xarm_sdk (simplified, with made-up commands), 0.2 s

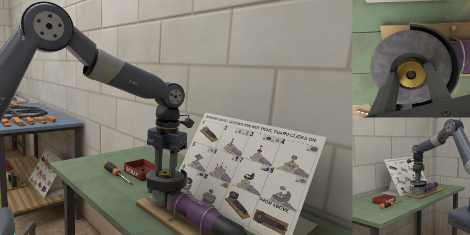R 572 100 120, 0 0 -100, 63 -78 0, 38. Camera 348 -617 411, 32 93 -17, 95 -32 6
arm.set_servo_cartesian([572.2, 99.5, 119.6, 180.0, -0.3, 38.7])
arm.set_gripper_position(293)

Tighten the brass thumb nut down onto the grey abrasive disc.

arm.set_servo_cartesian([572.6, 99.3, 119.2, 179.5, -0.5, 25.2])
arm.set_gripper_position(220)
